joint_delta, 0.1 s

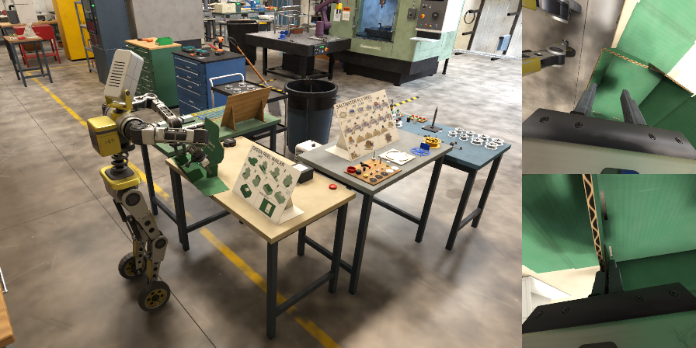R joints 87 39 -125 111 41 -56 97, 452 -167 51, 45 0 -89, 2 100 1, 3. L joints 87 24 -106 110 79 -69 4, 368 28 118, 4 -10 -99, 99 10 3, 44. Torso joints 470. Base. Camera -506 -1920 1120, 54 69 -48, 79 -61 0

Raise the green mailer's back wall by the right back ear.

R506500499501511497493502 L529542523553489487677500 T495 B500500500
